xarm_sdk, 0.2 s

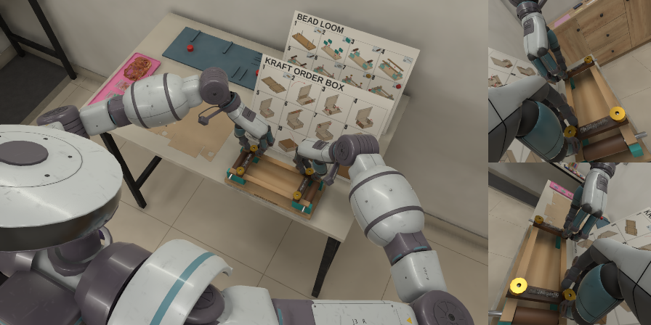R 638 -200 900, 1 0 -100, 33 94 1, 19, tips 21 38 153, 33 77 155, 8 77 154. L 639 -7 901, -1 0 -100, -16 99 0, 19, tips 22 -38 153, 34 -78 155, 8 -77 154. Base. Camera -40 -398 2068, 45 28 -85, 47 -88 -5
right.set_servo_cartesian([637.7, -200.0, 900.3, 179.5, 0.6, 160.5])
right.set_gripper_position(135)
right.move_thumb(21.2, 37.7, 153.1)
right.move_index(33.5, 77.0, 154.5)
right.move_middle(8.3, 77.0, 154.1)
left.set_servo_cartesian([639.4, -7.1, 900.8, 180.0, -0.4, -171.0])
left.set_gripper_position(136)
left.move_thumb(21.6, -38.3, 153.2)
left.move_index(33.6, -78.3, 154.7)
left.move_middle(8.3, -77.3, 154.2)
base.move(0.0, 0.0, 0.0)

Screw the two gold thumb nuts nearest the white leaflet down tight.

right.set_servo_cartesian([638.5, -200.1, 900.2, 179.8, 0.4, 181.7])
right.set_gripper_position(180)
right.move_thumb(21.1, 34.8, 153.1)
right.move_index(33.5, 80.6, 154.5)
right.move_middle(8.3, 80.8, 154.1)
left.set_servo_cartesian([638.5, -7.4, 899.9, 180.0, -0.3, -150.0])
left.set_gripper_position(181)
left.move_thumb(22.1, -35.3, 152.7)
left.move_index(33.6, -82.1, 154.7)
left.move_middle(8.3, -81.1, 154.1)
base.move(0.1, 0.0, 0.0)
